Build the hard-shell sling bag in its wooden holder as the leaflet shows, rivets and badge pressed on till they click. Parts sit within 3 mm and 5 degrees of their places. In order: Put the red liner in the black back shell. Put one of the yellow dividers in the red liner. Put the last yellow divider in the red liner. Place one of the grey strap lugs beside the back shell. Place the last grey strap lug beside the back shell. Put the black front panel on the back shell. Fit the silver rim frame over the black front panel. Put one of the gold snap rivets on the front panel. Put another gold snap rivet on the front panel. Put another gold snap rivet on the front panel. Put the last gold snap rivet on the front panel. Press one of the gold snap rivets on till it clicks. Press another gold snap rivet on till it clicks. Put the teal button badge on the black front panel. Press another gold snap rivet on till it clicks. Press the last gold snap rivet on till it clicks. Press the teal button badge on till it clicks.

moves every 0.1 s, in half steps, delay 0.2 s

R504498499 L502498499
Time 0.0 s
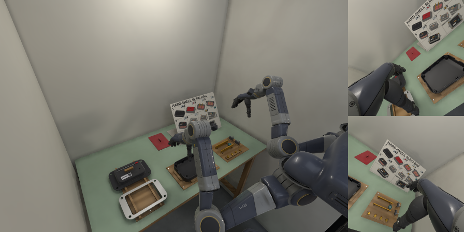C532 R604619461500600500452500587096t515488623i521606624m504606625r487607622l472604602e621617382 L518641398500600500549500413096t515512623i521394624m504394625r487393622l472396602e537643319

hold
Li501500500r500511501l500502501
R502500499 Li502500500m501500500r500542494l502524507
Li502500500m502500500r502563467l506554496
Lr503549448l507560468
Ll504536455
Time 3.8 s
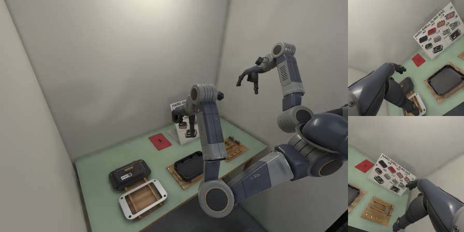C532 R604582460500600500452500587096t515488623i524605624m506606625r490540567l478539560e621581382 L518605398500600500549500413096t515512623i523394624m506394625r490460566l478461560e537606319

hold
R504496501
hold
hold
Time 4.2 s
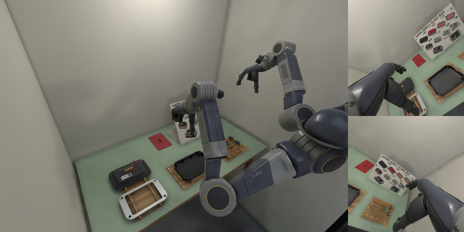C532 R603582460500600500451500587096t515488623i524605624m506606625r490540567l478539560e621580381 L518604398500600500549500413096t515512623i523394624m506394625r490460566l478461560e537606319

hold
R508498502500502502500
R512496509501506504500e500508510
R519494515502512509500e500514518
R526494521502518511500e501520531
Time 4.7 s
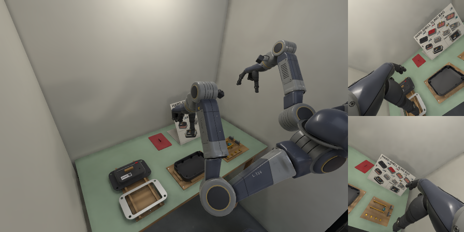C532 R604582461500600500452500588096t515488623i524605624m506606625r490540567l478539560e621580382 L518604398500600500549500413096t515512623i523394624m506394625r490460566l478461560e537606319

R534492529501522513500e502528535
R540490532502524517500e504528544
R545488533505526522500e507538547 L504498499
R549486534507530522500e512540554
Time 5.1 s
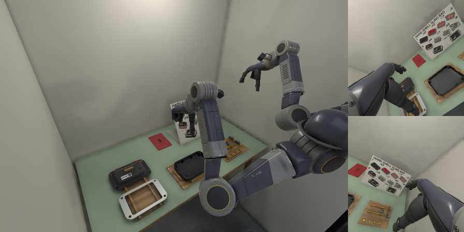C532 R608581466493600502464496593096t515488623i524605624m506606625r490540567l478539560e622585388 L518604398500600500549500413096t515512623i523394624m506394625r490460566l478461560e537605319

R554484533507532524500e517546559
R558482532510530527500e525550568
R561480529512528528500e532552571
R558478524514526526500e540552573
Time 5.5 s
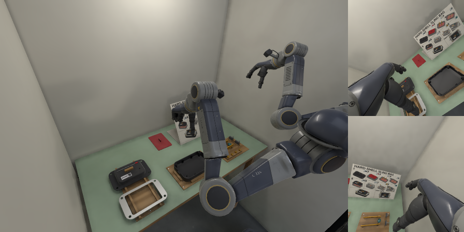C532 R618578473477597510487487598096t515488623i524605624m506606625r490540567l478539560e624593399 L518604398500600500549500413096t515512623i523394624m506394625r490460566l478461560e537606319

R553474521519522525500e548552573
R545468517524516522500e555550573
R536462513529510517500e563544573
R525456508533502510500e570538570
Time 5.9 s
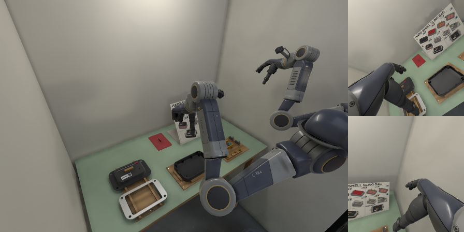C532 R629572480462588527510474596096t515488623i524605624m506606625r490540567l478539560e633605415 L518604398500600500549500413096t515512623i523394624m506394625r490460566l478461560e537606319

R511454505536494503500e574530567
R496456501538488495500e577526564
R482464498538482486500e583520559
R471476493535478482500e586514553
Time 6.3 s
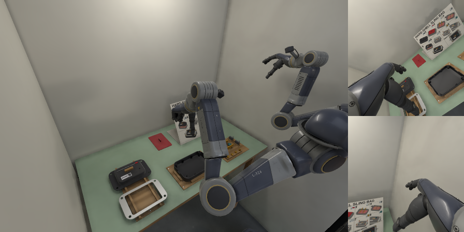C532 R634563483457576549515453587096t515488623i524605624m506606625r490540567l478539560e648613430 L518604398500600500549500413096t515512623i523394624m506394625r490460566l478461560e537606319

R465494490530476478500e589512548
R464514489524474475500e595512541
R469536493519474474500e601510534
R478554497511476472500e605508527
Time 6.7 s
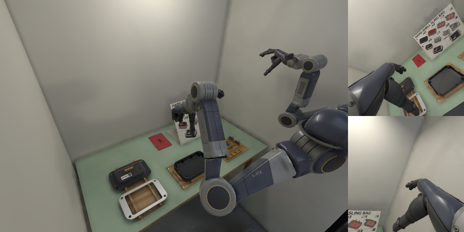C532 R626558482459567562491430570096t515488623i524605624m506606625r490540567l478539560e672617444 L518604398500600500549500413096t515512623i523394624m506394625r490460566l478461560e537606319

R493568502505480472500e604502519
R508578510499486471500e604500512
R523584516494490472500e601496506
R508500500500498500500
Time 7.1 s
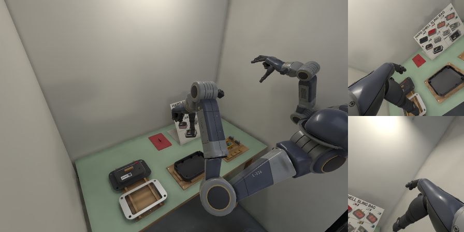C532 R620570481463571560465430562096t515488623i524605624m506606625r490540567l478539560e690618448 L518604398500600500549500413096t515512623i523394624m506394625r490460566l478461560e537606319

L512496503
hold
L504498501
hold
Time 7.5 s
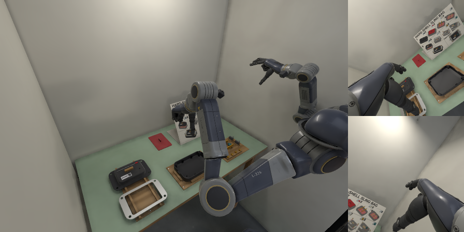C532 R621570481463571560465430562096t515488623i524605624m506606625r490540567l478539560e690618448 L518604398500600500549500413096t515512623i523394624m506394625r490460566l478461560e537605319

B501501501
B506506502
B514513504
B523520505
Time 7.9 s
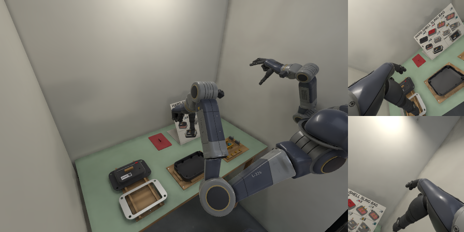C532 R621570481463571560465430562096t515488623i524605624m506606625r490540567l478539560e690618448 L518604398500600500549500413096t515512623i523394624m506394625r490460566l478461560e537606319

B530527507
B536534508
B541539509
B545542510
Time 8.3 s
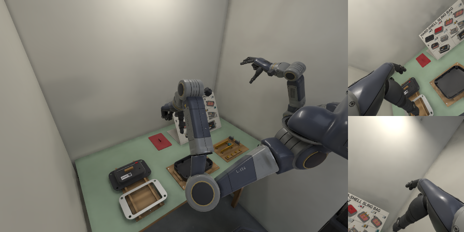C532 R602570487461571559464430561096t515488623i524605624m506606625r490540567l478539560e670618454 L501604401500600500551500414096t515512623i523394624m506394625r490460566l478461560e520606322

B547543510
B548544510
B548544511
B546542510
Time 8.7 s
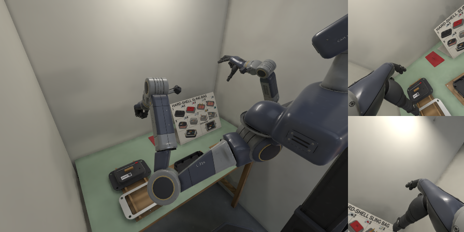C532 R574570492460571558462430560096t515488623i524605624m506606625r490540567l478539560e648618461 L475604404500600500553500415096t515512623i523394624m506394625r490460566l478461560e501606325

B542538509
B537534508
B532529507
B525522506
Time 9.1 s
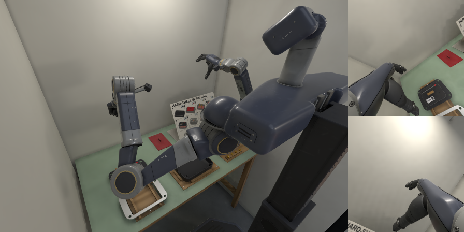C532 R544570498459571557460430559096t515488623i524605624m506606625r490540567l478539560e619618469 L448604407501600500555500417096t515512623i523394624m506394625r490460566l478461560e476606329

B517515504
B508508502
hold
hold
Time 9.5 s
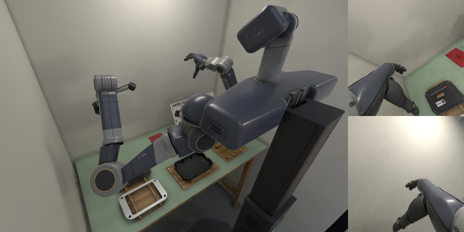C532 R529570500458571556460430558096t515488623i524605624m506606625r490540567l478539560e602618473 L434604408501600500557500418096t515512623i523394624m506394625r490460566l478461560e461606330

hold
hold
hold
hold
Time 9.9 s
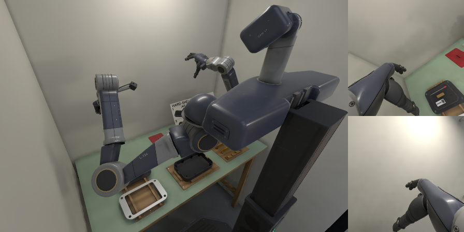C532 R531570500457571556460429558096t515488623i524605624m506606625r490540567l478539560e601618473 L436603407500600500557500418096t515512623i523394624m506394625r490460566l478461560e461606330

hold
hold
hold
L505500503500502500500t500499500i500502501m500501500
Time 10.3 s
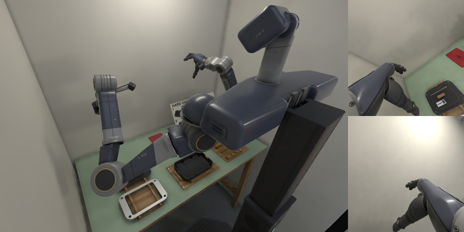C532 R529570500458571556460430558096t515488623i524605624m506606625r490540567l478539560e601618473 L435604408500600500557500418096t515512623i523394624m506394625r490460566l478461560e461606330

L514518520500512500500t500491501i500512501m500509500
L527536541500522500500t500488501i500514501m500512500
L542556566500534500500t500486501i501511500m500512500
L553570580500544500500t500489500i501510500m500512500
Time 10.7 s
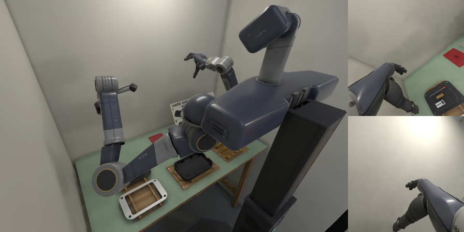C532 R530570500458571556460430558096t515488623i524605624m506606625r490540567l478539560e601618473 L438608412500600500549500413085t515504624i523406626m506402625r490460566l478461560e461608333

L557578588500550500500t500490500i500511500m500512500e509536541
L559578590502550500500t500488500i500511500m500512500e508530545
L557578590502548500500t500488500i500511500m500512500e508526551
L557578590502550500500t500489500i500512500m500512500
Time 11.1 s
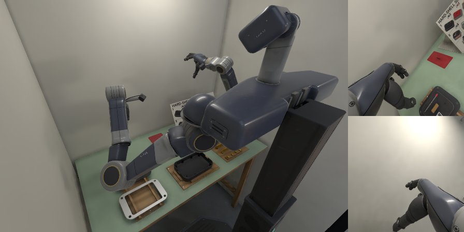C532 R530570500458571556460430558096t515488623i524605624m506606625r490540567l478539560e601618473 L448623429501600499520499402060t515492624i524418626m506416625r490460566l478461560e463614339

L557578590502550500500t500491500i500506500m500511500
L557580590502550500500t500492500i500506500m500505500
L557580590502550500500t500497500m500504500
L557578590502548500500i500502500m500501500
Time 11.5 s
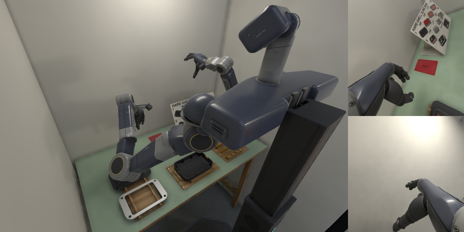C532 R530570500458571556460430558096t515488623i524605624m506606625r490540567l478539560e601618473 L460640448500600499483499402033t515478625i524429626m506430625r490460566l478461560e465619352

L557578590502548500500t500496499i500503499m500504499e513490592
L555578587502548500500t500498500i500501500m500501500
L549570580502544500500
L544562572502540500500i500499500
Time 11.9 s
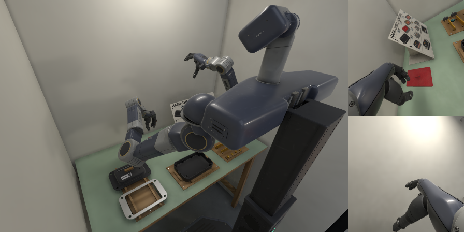C532 R530570500458571556460430558096t515488623i524605624m506606625r490540567l478539560e601618473 L472658468500600499447499415025t515474624i524434625m506434625r490460566l478461560e467619370

L537558562502534500500
L529556544502524500500
L519556531502518500500
L515556524502514500500
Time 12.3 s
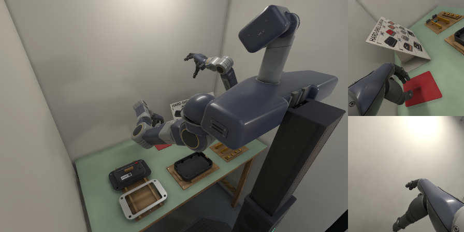C532 R530570500458571556460430558096t515488623i524605624m506606625r490540567l478539560e601618473 L482674484500600499425500434026t515474625i524433625m506433625r490460566l478461560e478614396

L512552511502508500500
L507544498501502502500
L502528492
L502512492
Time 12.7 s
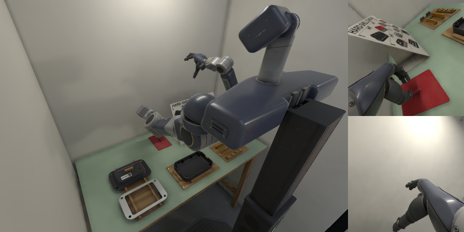C532 R530570500458571556460430558096t515488623i524605624m506606625r490540567l478539560e601618473 L484685488500600499420500440026t515474625i524433625m506433625r490460566l478461560e487610407

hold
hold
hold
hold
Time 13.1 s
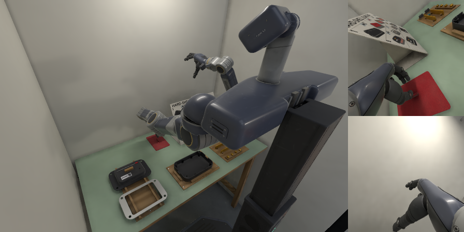C532 R530570500457571556460430558096t515488623i524605624m506606625r490540567l478539560e601618473 L484688487500600500420500440026t515474625i524433625m506433625r490460566l478461560e490610409

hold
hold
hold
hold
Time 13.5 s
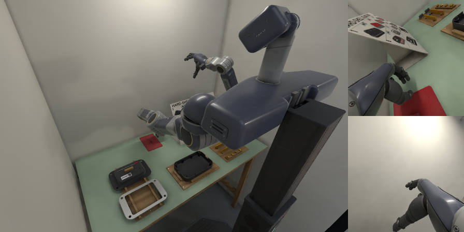C532 R530570500457571556460430558096t515488623i524605624m506606625r490540567l478539560e601618473 L484688488500600500420500440026t515474625i524433625m506433625r490460566l478461560e490610409

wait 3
B501500500
B508500500
B518501500
B527501500
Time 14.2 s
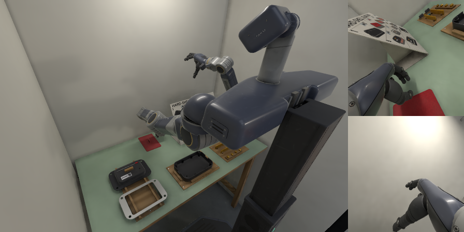C532 R530570500457571556460429558096t515488623i524605624m506606625r490540567l478539560e601618473 L484688488500600500420500440026t515474625i524433625m506433625r490460566l478461560e490610409

B527501500
B518500500
hold
hold
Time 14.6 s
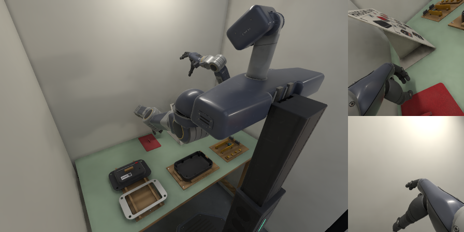C532 R522571510458571556459430559096t515488623i524605624m506606625r490540567l478539560e595618481 L477689497500600500420500439026t515474625i524433625m506433625r490460566l478461560e484610417

hold
hold
hold
hold
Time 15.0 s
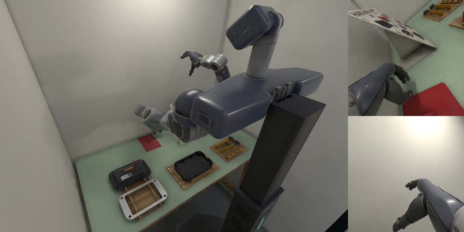C532 R525569508457570557460429558096t515488623i524605624m506606625r490540567l478539560e594618483 L478687496499600500420500440026t515474625i524433625m506433625r490460566l478461560e483610417

hold
hold
L504494491502500500500
L504496493
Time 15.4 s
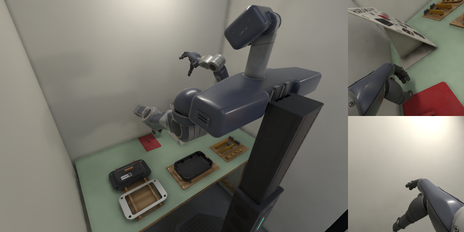C532 R523571510458571556460430559096t515488623i524605624m506606625r490540567l478539560e594618483 L477688497500600500420500440026t515474625i524433625m506433625r490460566l478461560e483610418

R500500498 L501496494500500500500
R498506501 Le498502500
R500512500e500512500 Le490514491
R501514496e500516500 Le487522487
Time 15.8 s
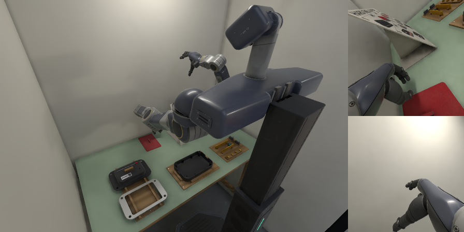C532 R523570509457571556460429558096t515488623i524605624m506606625r490540567l478539560e594618482 L478688497500600500420500440026t515474625i524433625m506433625r490460566l478461560e483610418

R501518496e500520500 Le485526486
R501522496e500526500 Le485530486
R501528496e500532500 L503496495e486532489
R500532498e498534500 Le486532490
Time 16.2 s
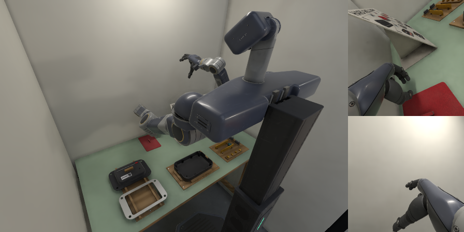C532 R523574509457571556460430558096t515488623i524605624m506606625r490540567l478539560e595621482 L478688497500600500420500440026t515474625i524433625m506433625r490460566l478461560e480615414

R500536498e500538500 Le485532492
R500538498e500540500 Le487530495
R503540497e500542498 Le488528497
R503542497e500544498 Le488528497
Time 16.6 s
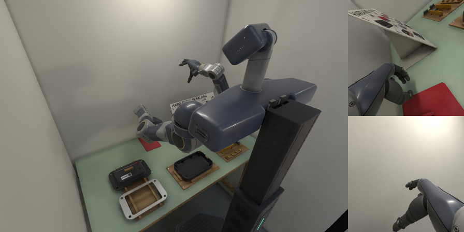C532 R523583509457571556460430558096t515488623i524605624m506606625r490540567l478539560e595631482 L478688496500600500420500440026t515474625i524433625m506433625r490460566l478461560e475625410

R500542498e500542498 Le490530498
R500540498e500542500 Le492528500
R500538498e500540500 Le491526502
R503536497e500538500 Le493526502
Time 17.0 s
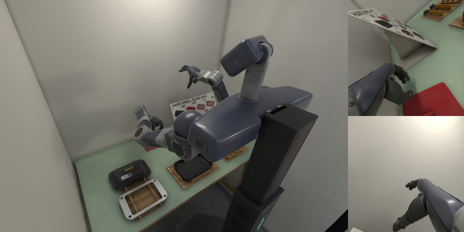C532 R523593509457571556460430558096t515488623i524605624m506606625r490540567l478539560e595641482 L478688496500600500420500440026t515474625i524433625m506433625r490460566l478461560e472632409

R503534497e500536502 Le493524502
R500530498e497534503 Le493524502
R500526498e497528503 L500500498e495520505
R500522498e500524502 Le497514505
